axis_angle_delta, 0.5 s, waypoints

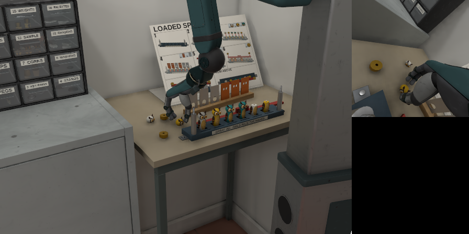R 379 258 29, 5 -5 -100, 73 68 0, 34, tips 15 22 125, 24 71 125, 7 71 126. Base. Camera -722 516 551, 89 -20 -42, -23 -97 -2

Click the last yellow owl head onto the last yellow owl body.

position: 0.0 -0.1 -1.2; rotation: 0.41 0.43 -0.80 1.5; gripper: 2.7; thumb: 0.0 0.6 0.0; index: 0.0 -0.5 0.0; middle: 0.0 -0.6 0.0
base: 0.0 0.0 0.0
